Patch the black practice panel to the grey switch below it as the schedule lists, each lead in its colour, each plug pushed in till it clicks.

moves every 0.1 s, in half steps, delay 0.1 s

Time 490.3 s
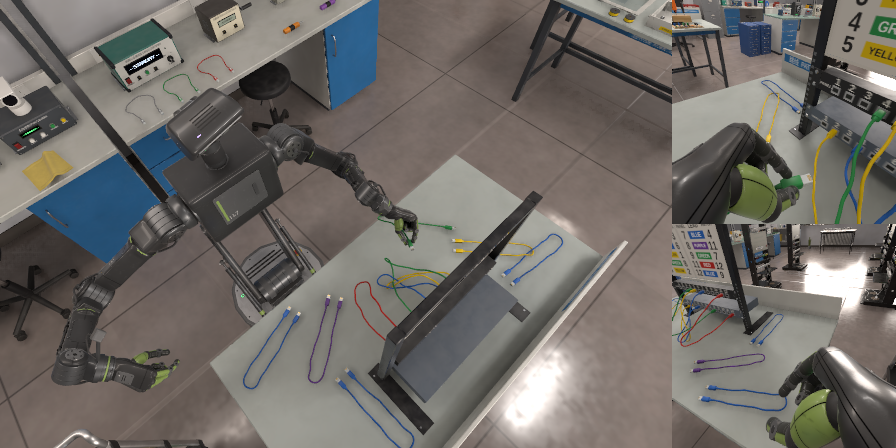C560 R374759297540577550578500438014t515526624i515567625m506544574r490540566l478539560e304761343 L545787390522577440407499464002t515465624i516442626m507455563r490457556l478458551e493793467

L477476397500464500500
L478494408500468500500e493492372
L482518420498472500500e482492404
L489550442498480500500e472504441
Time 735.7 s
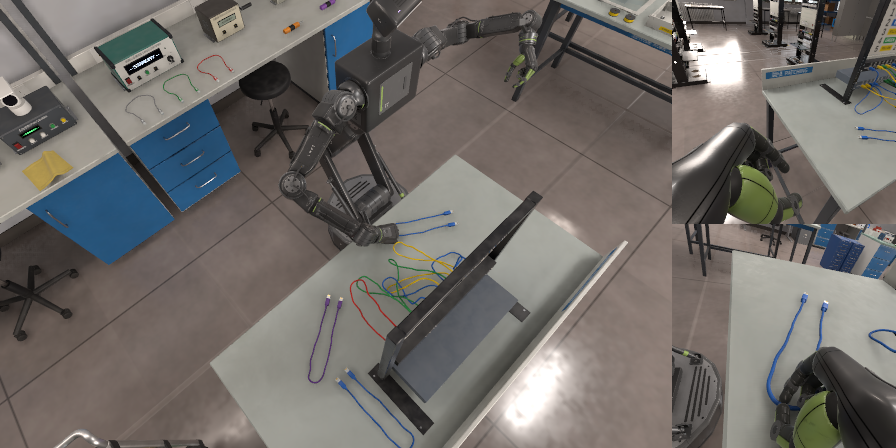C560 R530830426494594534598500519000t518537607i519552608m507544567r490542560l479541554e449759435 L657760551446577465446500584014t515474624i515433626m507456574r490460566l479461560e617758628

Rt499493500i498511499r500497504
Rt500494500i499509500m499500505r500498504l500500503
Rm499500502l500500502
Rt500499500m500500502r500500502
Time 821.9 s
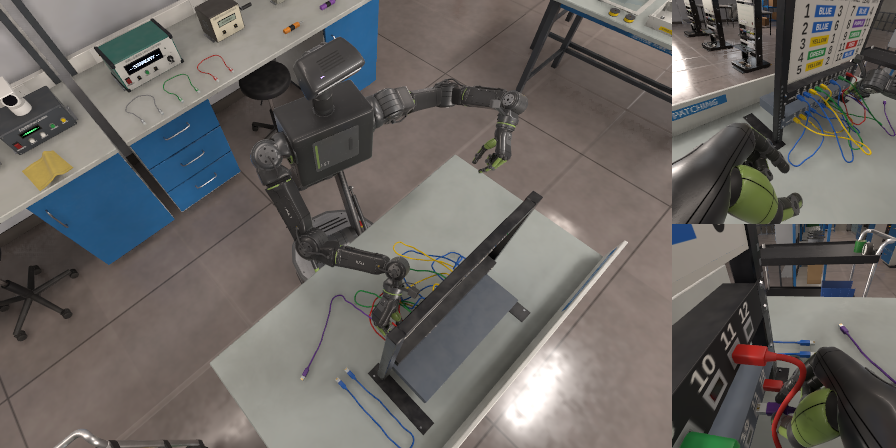C560 R530804320539577449417505444002t512534624i516557626m506545563r490543556l478542551e464778389 L607760451438577481471500596014t515474624i515433626m507456574r490460566l479461560e590758536

hold
R498500500
R496502501
R496502501
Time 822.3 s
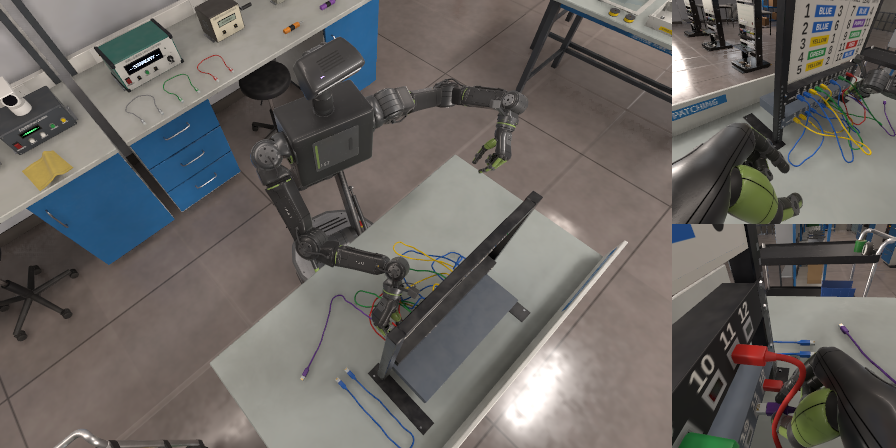C560 R530804320539577449417505444002t512534624i516557626m506545563r490543556l478542551e464778390 L607760451438577481471500596014t515474624i515433626m507456574r490460566l479461560e590758536

R496502501
R496502499
R496502499
R496502499
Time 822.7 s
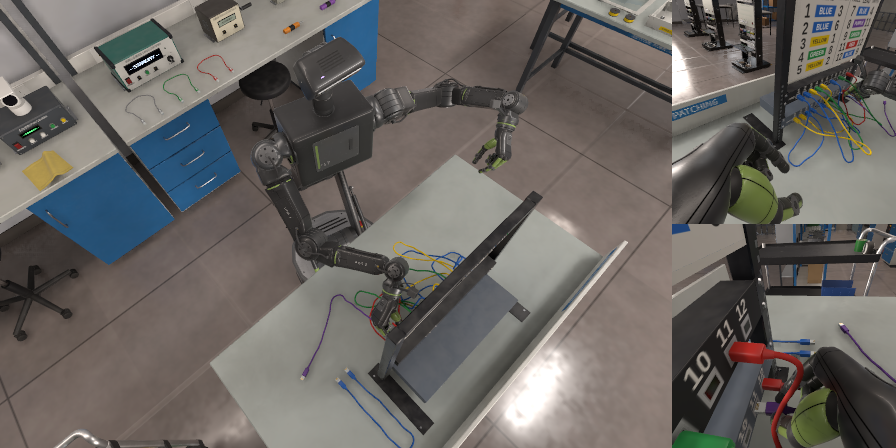C560 R530805320539577449417505444002t512534624i516557626m506545563r490543556l478542551e463778390 L607760451438577481471500596014t515474624i515433626m507456574r490460566l479461560e590758536

R498502498
hold
R503496496
hold
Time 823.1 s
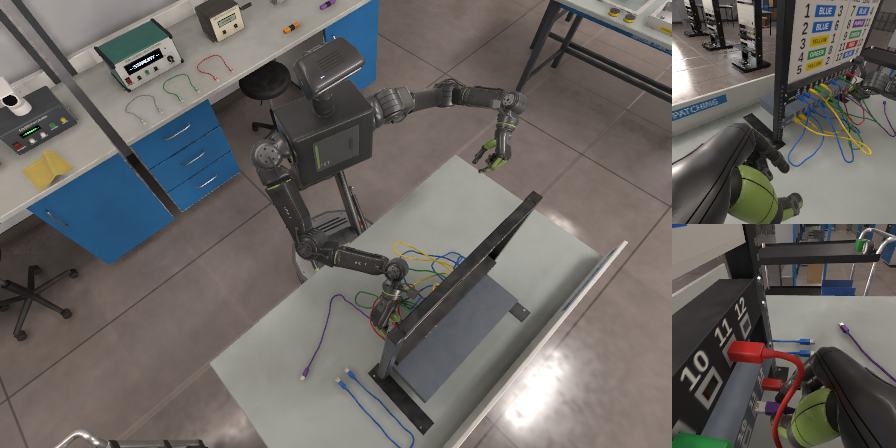C560 R530805319539577449417505444002t513534624i516557626m506545563r490543556l478542551e464778390 L607760451438577481471500596014t515474624i515433626m507456574r490460566l479461560e590758536

hold
hold
R502498498
R505498497
R507498495
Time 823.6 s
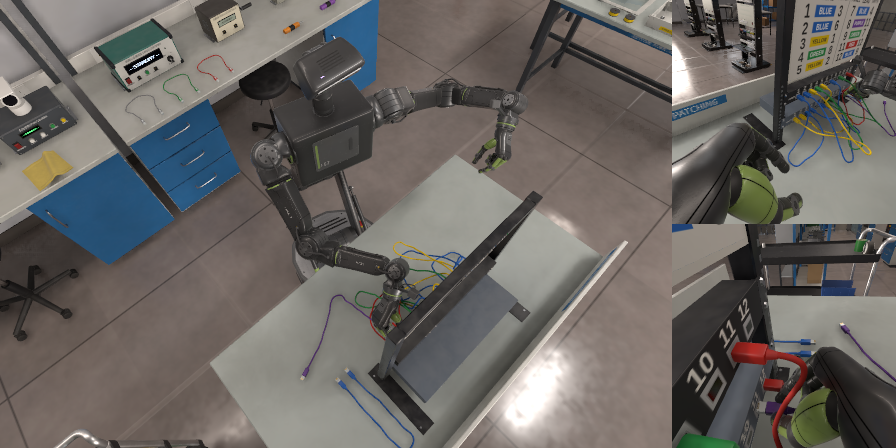C560 R531805319539577449417505444002t512534624i516557626m506545563r490543556l478542551e464778390 L607760451438577481471500596014t515474624i515433626m507456574r490460566l479461560e590758536

R507500495e507486493
hold
hold
hold
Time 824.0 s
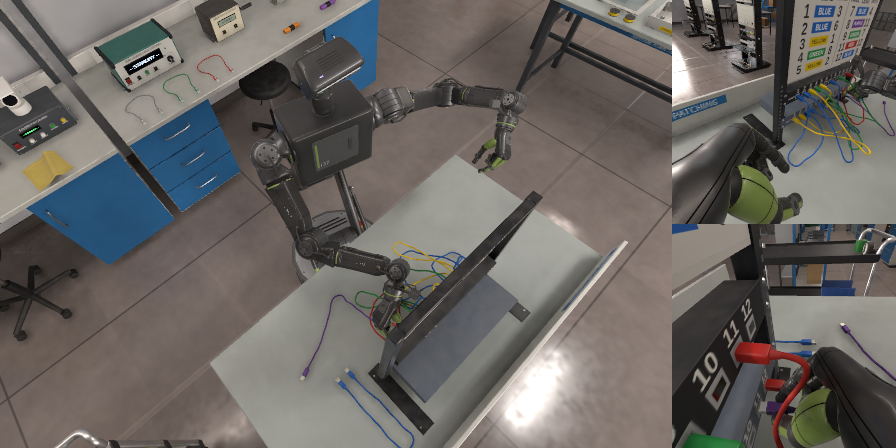C560 R531805319538577449417505444002t512535623i516557626m506545563r490543556l478542551e464776389 L607760451439577481471500596014t515474624i515433626m507456574r490460566l479461560e590758536

R509498497t506525490i505473487
R515498496t507531486i507467482e513486496
R519498497t507531486e515480494
R519500497t507531486e515482496
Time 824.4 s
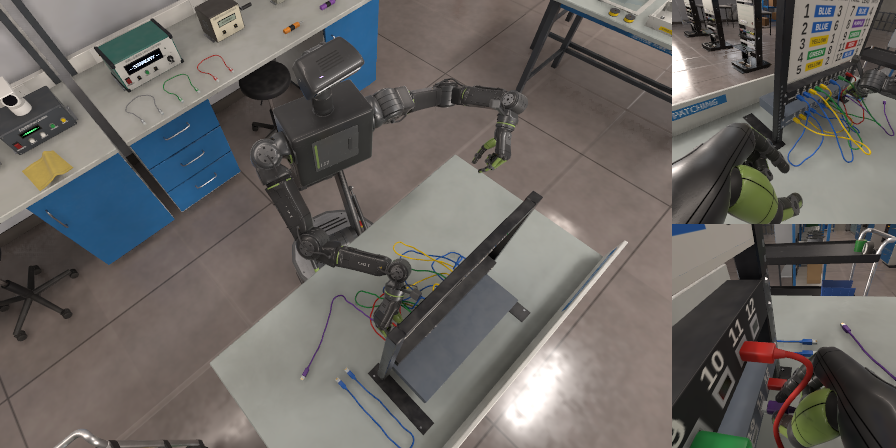C560 R532805319538577449417504445000t511536623i516558626m506545563r490543556l478542551e466774388 L607760451438577481471500596014t515474624i515433626m507456574r490460566l479461560e590758536

R521500493i507466482e519480497
R523502493e519480497
R526502492e519480497
R526504490e518480499
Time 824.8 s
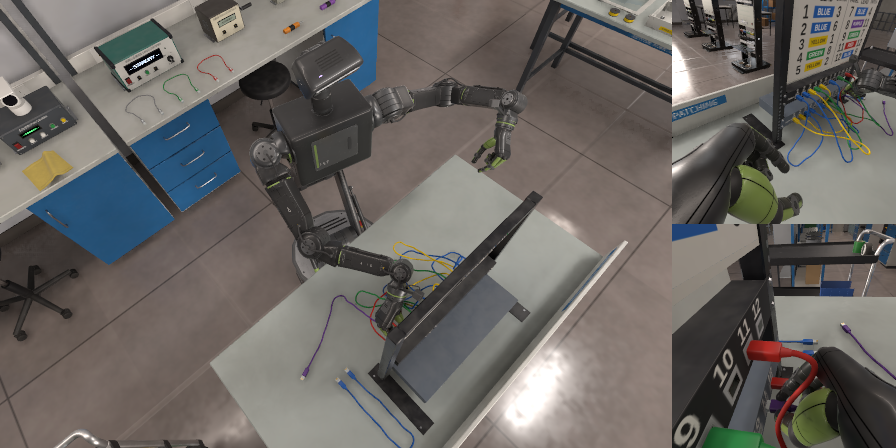C560 R533805318537577449416504445000t509539622i515560626m506545563r490543556l478542551e467771387 L607759451439577481471500596014t515474624i515433626m507456574r490460566l479461560e590758536

R526504490i508463481e516482498
Re514486500
R522504491
hold
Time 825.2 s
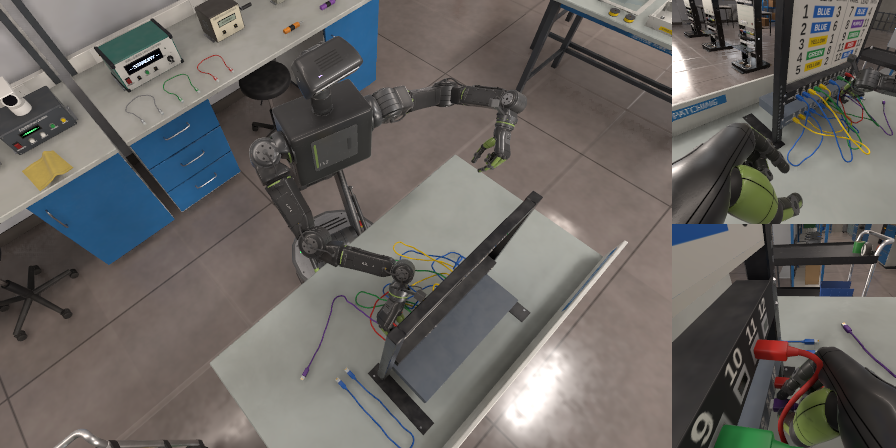C560 R534805317537578449416504446000t507541621i515562627m506545563r490543556l478542551e469769386 L607759452439577481471500596014t515474624i515433626m507456574r490460566l479461560e590758536

R521504493
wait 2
R523504493
Re510486500
R523506495
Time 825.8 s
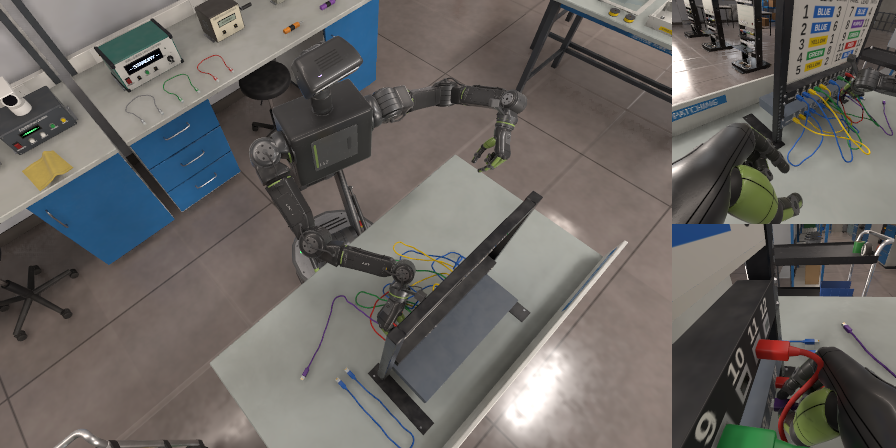C560 R535805317537577449416504445000t508542621i515562627m506545563r490543556l478542551e469768386 L607759451439577481471500596014t515474624i515433626m507456574r490460566l479461560e590758536

R523508497e510486500
R523506497e512488500
Re508488499
hold
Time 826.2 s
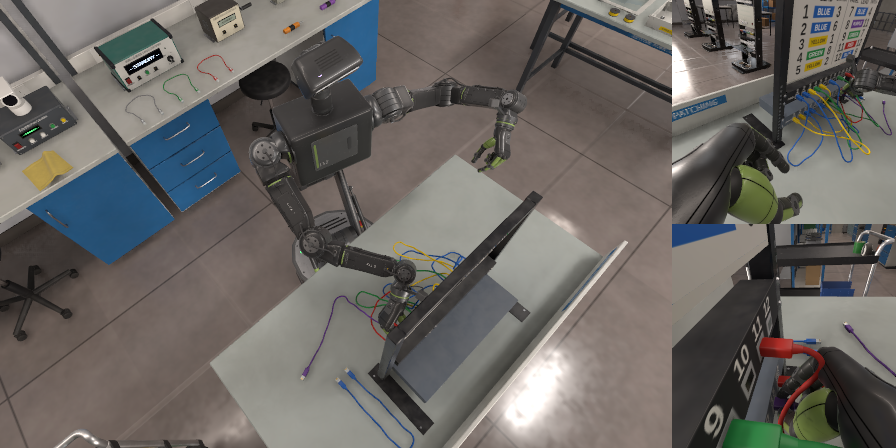C560 R535805317537577448416504446000t508542621i515563627m506545563r490543556l478542551e469766385 L607759452439577481471500596014t515474624i515433626m507456574r490460566l479461560e590758536

hold
hold
R510504498
R502504498
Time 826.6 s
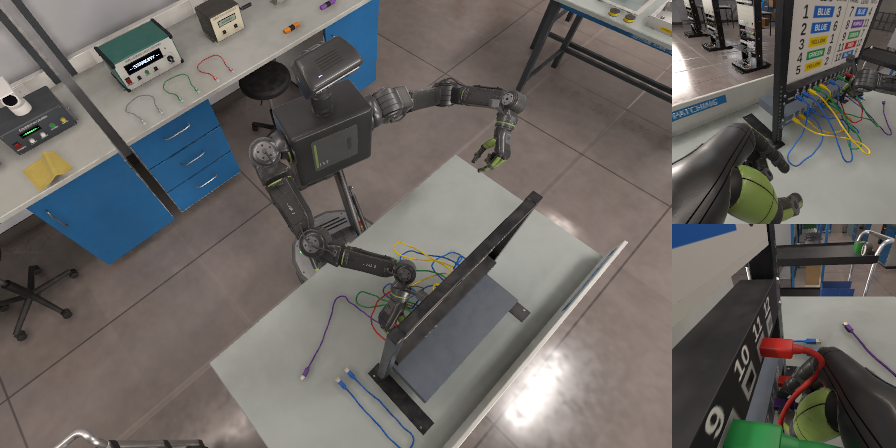C560 R535805317537577448416504446000t508542621i515563627m506545563r490543556l478542551e468767384 L607759451439577481471500596014t515474624i515433626m507456574r490460566l479461560e590758536

R494504497
R488502498
R490502499
hold
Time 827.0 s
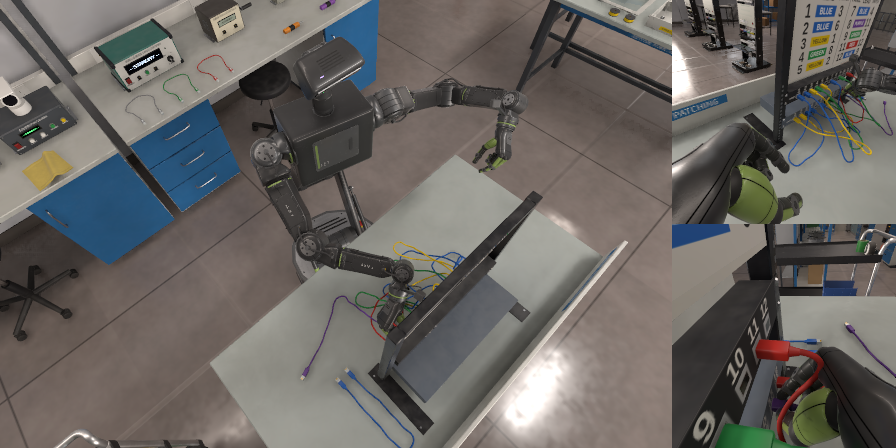C560 R534805317539577449417505444000t509539622i515560627m506545563r490543556l478542551e465768383 L608760451438576481471500596014t515474624i515433626m507456574r490460566l479461560e590758536

hold
hold
R496502497
Rt509529487
R496502497t508521492i505472487m500500502r500499502l501499501
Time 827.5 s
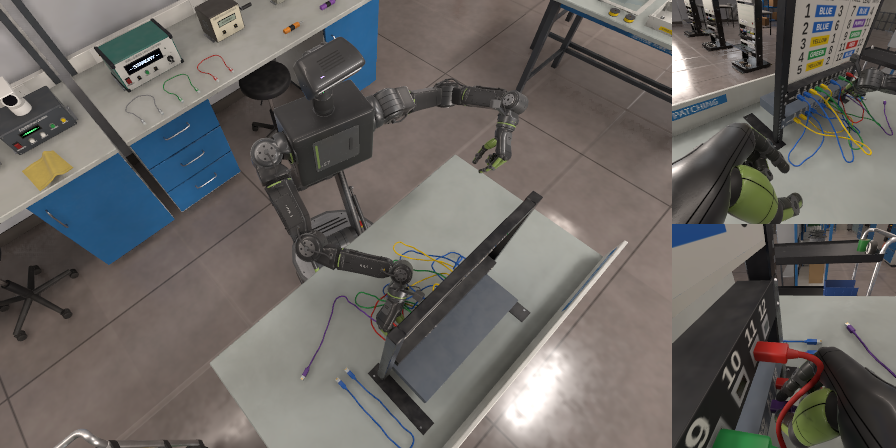C560 R534805317539577449417505444000t509538622i516559627m506545563r490543556l478542551e465768383 L607760451438577481471500596014t515474624i515433626m507456574r490460566l479461560e590758536

Rt507505499i502489496m500499503r500496504l501499503
Rt506494502i500502499m500499509r500498508l501498504
Rt506493502i499504499m500499508r500499507l501498507
Rt505494501i498505499r500500505
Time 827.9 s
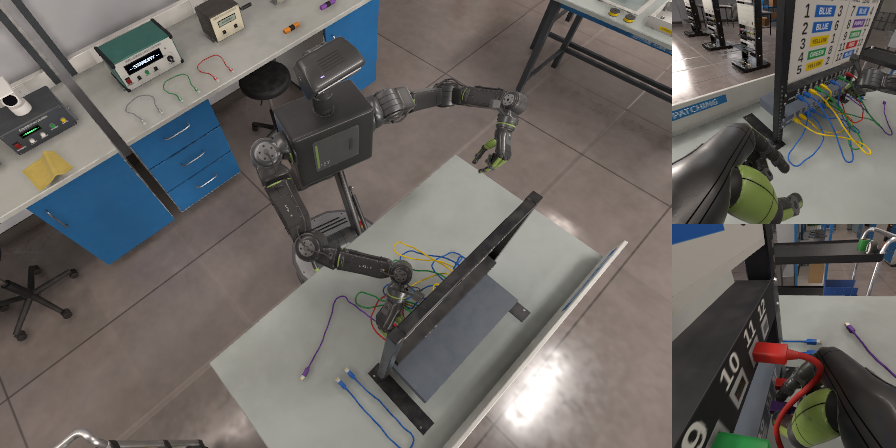C560 R533805317539577450417505444005t513532624i516560625m506544571r490540563l479540556e465768383 L607760451438577481471500596014t515474624i515433626m507456574r490460566l479461560e590758536

Rt504496500m500500503l500499504
Ri499504500m500500502r500500501
Ri499504500r500500501
Ri499504501
Ri499504501
